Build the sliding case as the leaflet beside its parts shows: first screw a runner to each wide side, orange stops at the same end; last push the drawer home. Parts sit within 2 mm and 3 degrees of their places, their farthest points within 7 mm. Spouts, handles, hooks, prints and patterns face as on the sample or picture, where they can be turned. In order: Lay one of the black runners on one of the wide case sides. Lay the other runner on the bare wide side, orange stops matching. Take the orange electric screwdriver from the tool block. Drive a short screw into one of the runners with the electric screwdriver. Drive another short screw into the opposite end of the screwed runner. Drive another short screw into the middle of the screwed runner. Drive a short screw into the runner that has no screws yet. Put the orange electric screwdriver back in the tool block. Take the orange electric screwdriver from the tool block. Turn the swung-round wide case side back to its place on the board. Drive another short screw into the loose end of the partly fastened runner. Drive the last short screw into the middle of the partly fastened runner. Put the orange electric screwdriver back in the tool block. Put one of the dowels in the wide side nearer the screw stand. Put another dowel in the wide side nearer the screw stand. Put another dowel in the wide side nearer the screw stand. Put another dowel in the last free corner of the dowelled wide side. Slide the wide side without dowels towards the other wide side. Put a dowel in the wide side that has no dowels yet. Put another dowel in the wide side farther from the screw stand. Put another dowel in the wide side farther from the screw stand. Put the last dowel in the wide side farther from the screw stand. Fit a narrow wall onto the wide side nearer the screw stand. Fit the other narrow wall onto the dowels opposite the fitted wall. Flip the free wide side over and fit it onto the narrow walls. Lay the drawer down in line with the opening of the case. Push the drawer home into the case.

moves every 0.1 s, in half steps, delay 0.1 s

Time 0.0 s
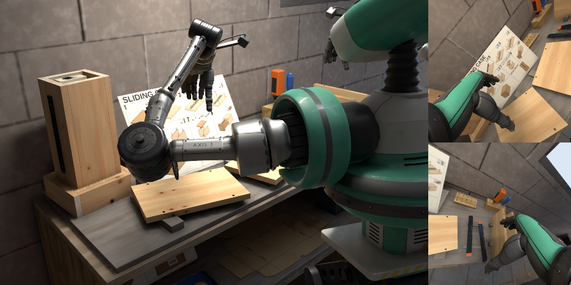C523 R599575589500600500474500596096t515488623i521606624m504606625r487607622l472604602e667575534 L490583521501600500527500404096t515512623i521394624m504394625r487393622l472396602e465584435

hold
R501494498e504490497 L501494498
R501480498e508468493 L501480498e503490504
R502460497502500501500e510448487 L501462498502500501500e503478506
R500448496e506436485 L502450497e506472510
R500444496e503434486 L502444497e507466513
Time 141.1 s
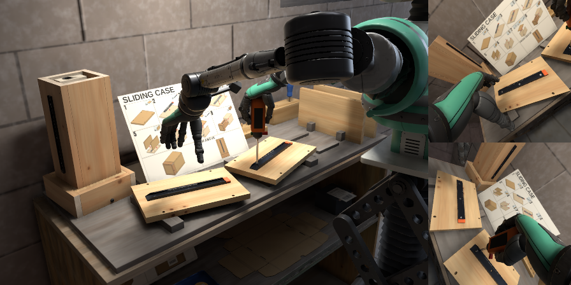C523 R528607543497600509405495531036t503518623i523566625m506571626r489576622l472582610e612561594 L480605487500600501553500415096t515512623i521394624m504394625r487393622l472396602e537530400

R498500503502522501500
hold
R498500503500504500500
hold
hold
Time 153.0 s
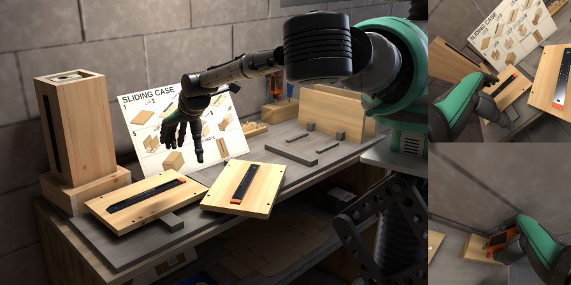C523 R561616679507599508457496590037t509518624i521568625m504570626r487573621l472582610e640562607 L480605488501600500553500415096t515512623i521394624m504394625r487393622l472396602e537530400

R500500496
Rt499524495m500491497r501499500
hold
R502500501
Rt502523495i499488497
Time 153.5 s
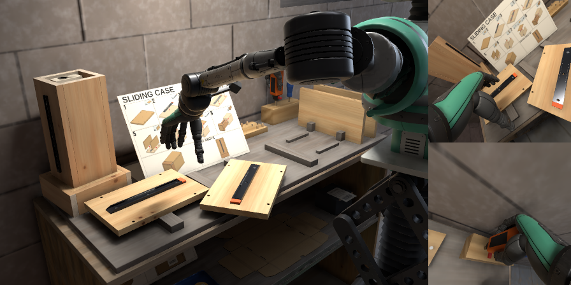C523 R560618679506599508457495590036t505518624i521568625m504571626r488575622l472582610e640563607 L480605487500600501553500415096t515512623i521394624m504394625r487393622l472396602e537530400

hold
R501498498t502519497i499491498m500493498
Rt501507499i500496499m500497499r500499500
Rt500499500i501500500m500501500r500501500
Rt500499500i500501500m500501500l500502500
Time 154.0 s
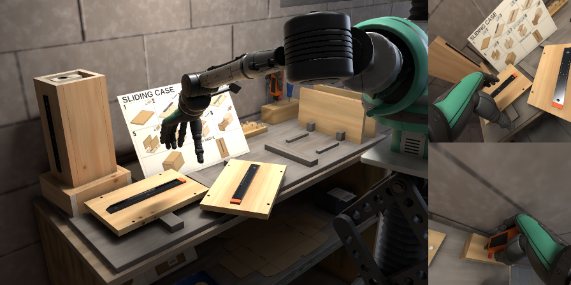C523 R561618679506599508457495590037t504518624i521568625m504571626r488575622l472582610e640563607 L480605487500600501553500415096t515512623i521394624m504394625r487393622l472396602e537530400

Rt500498500i500502500m500502500r500502500l500503500
Rt500498500i500502500m500502500r500503500l500502500
R500500500t501496500i500506500m500506500r500505500l500505500
Rt506492500i500512500m500510499r500510500l500509498
Rt508492501i499513500m500510499r500510500l500510497
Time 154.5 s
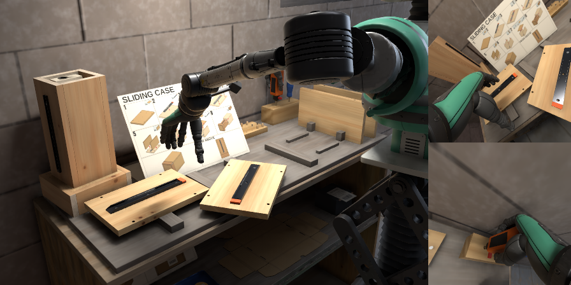C523 R561617679506599508457495590044t504515624i522572625m504575626r488579622l472586610e640563607 L480605487500600501553500415096t515512623i521394624m504394625r487393622l472396602e537530400

Rt508496501r500506500l500506498
Rr499500500l500501500
Rt503501500i500502500l501498501
Rl501497501
Rl500497501
Rt501500500l500496501
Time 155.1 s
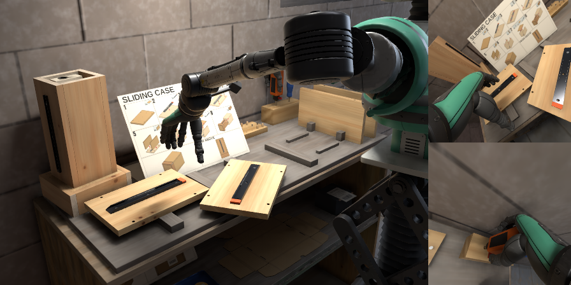C523 R561618679506599508457495590062t514509624i521585626m504585625r487586622l472592608e640563607 L480605487500600501553500415096t515512623i521394624m504394625r487393622l472396602e537530400

Rl500496501
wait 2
R503498499498494503500
R504498500499486506500
R507498500498480508500
R507498500497478510500
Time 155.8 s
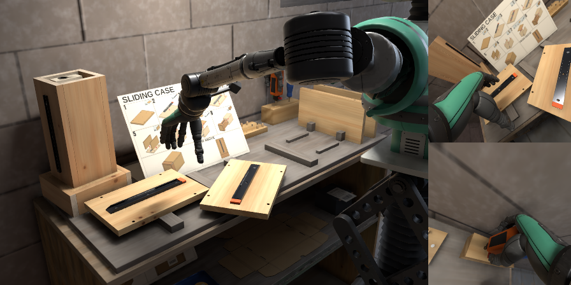C523 R561617679504600508453495588062t515509624i521585626m504585625r487586622l472588609e642563607 L480605487500600501553500415096t515512623i521394624m504394625r487393622l472396602e537530400

R506498501497482510500
R503498499498486508500
R501498498498490503500
hold
R500500500500500500500
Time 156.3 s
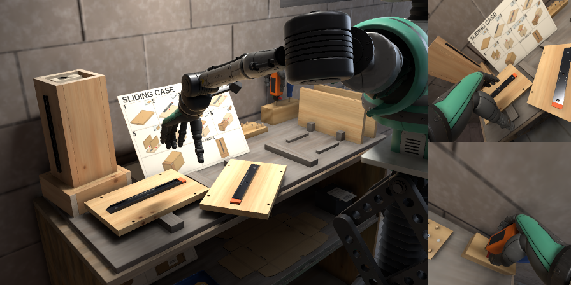C523 R562617679497600505440494580062t515509624i521585626m504585625r487586622l472588609e647564608 L480605487500600501553500415096t515512623i521394624m504394625r487393622l472396602e537530400

hold
hold
Rt500502500i500498500m500498500r500498500l500497500
Rt500504500i500495500m500495500r500495500l500494500
Rt500504500m500495500
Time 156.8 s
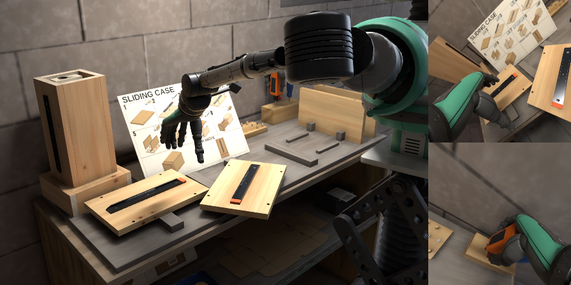C523 R562617679497600506441493580061t515509624i521585626m504585625r487586622l473587609e647564608 L480605487500600501553500415096t515512623i521394624m504394625r487393622l472396602e537530400

Rt500504500i500495500m500495500r500495500l500495500
Rt500504500i500495500m500495500r500495500l500495500
Rt500504500i500495500m500495500r500495500l500495500
Rt500504500i500495500m500495500r500495500l500495500
Rt500504500i500495500m500495500r500495500l500495500
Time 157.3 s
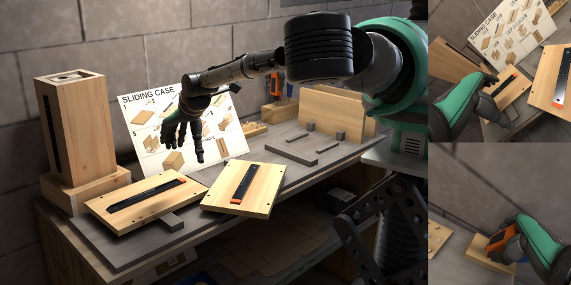C523 R562617679497600505441494580046t515515624i521576626m504576625r487577622l472577609e647564608 L480605487500600501553500415096t515512623i521394624m504394625r487393622l472396602e537530400

Rt500504500i500494500m500495500r500494500l500495500
Rt500504500i500494500m500495500r500494500l500495500
Ri500498500m500499500r500494500l500496500
Rt501511498i500496499m500498499r500498499
Rt501518496i500493498m500497498r501497499
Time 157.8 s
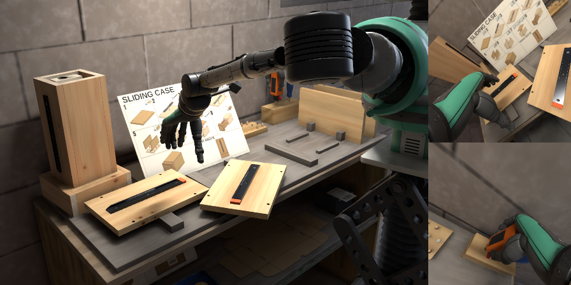C523 R562617679496600506441493580040t515517625i521572626m504572626r487571622l472570609e647564608 L480605487500600501553500415096t515512623i521394624m504394625r487393622l472396602e537530400

Rt501520495i500491497m500496498
Rt501520496i500489498m500493499l500498500
Rm500493499
R500498500t500519496l500498500
hold
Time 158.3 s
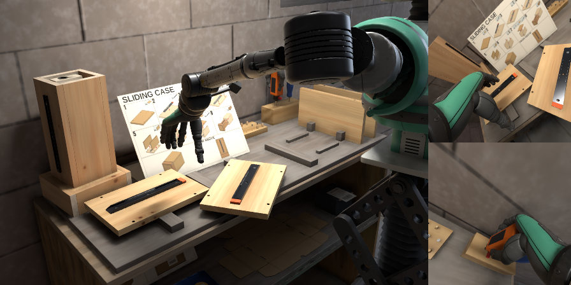C523 R562617679497600506441494580037t516519624i521571626m504571626r488571622l472568609e647564608 L480605487500600501553500415096t515512623i521394624m504394625r487393622l472396602e537530400

hold
hold
Li498500500m500512501r500507501l500501501
Li496500500m500543488r500533498l501518507
Li495500500m501558464r501561474l505549500
Lm502544455r502555453l507562474
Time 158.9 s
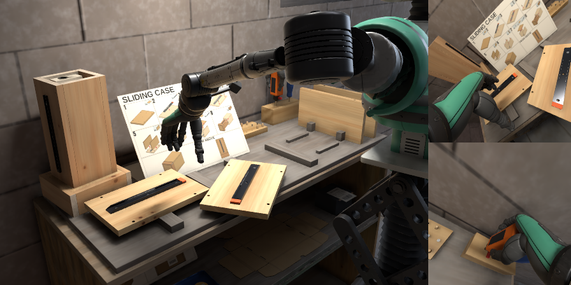C523 R562617679497600506441493580037t516519624i521571626m504571626r488571622l472567609e647564608 L480605487500600501553500415088t515512623i518395624m504424620r488416622l472407607e537530400

Li498500500m502520466r500530452l505543454
Lm501505485r500508472
Lm500502493r501501488l501501482
Lm500500495r501500495l500500493
L506504506500504500500
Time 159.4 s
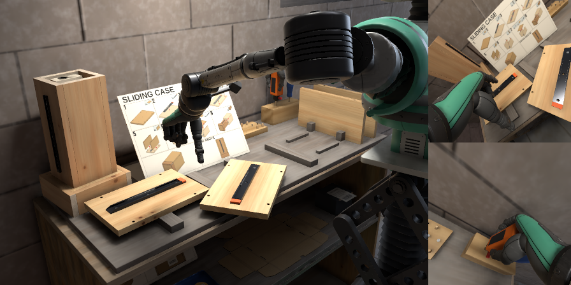C523 R562617679497600506441493580037t516519624i521571626m504571626r488571622l472567609e647564608 L480605487500600501553500415072t515512623i515395624m506457577r489461568l479461563e537530400

L519512515500512500500l500499497
L532524528500520500500
L546534540500528500500
L554542550502534501500
L560546553502538501500
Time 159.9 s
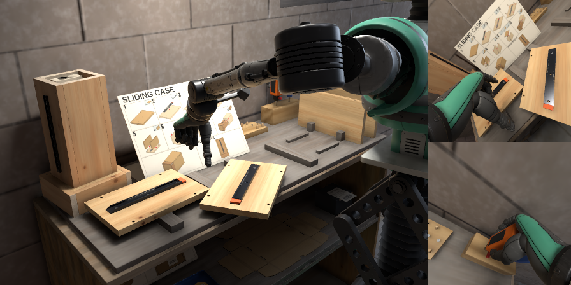C523 R562617679497600506441493580037t516519624i521571626m504571626r488571622l472567609e647564608 L486609493500600500541500409072t515512623i515394624m506456574r490460567l478461559e534534401

L561546554500538500500
L561546554500538500500
L562546557502538501500
Rt499520496i499489497r500497499 L562546557502538501500
L560544553500538500500
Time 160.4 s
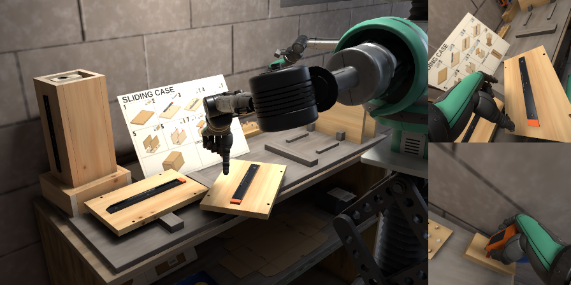C523 R562617679497600506441493580037t516519624i521571626m504571626r488571622l472567609e647564608 L503623509500600501505501400072t515512623i515394624m506456574r490460567l478461559e526549406

L557542549500536500500
L552538546502532501500
L546532540502528501500
L537526533500522500500
L527520525500516500500
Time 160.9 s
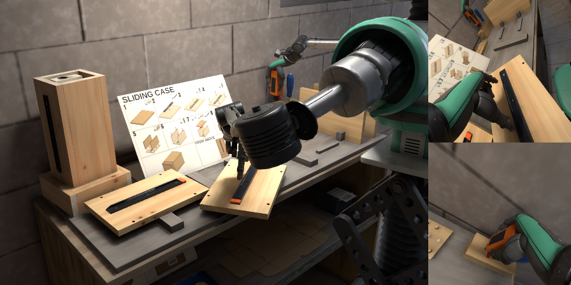C523 R562617679497600506441493580037t515519624i521571625m504571626r487571622l472567609e647564608 L517633521499600501475501403072t515512623i515394624m506456574r490460567l478461559e522568415

L519514515500512500500
L508506507
hold
L500498500
hold
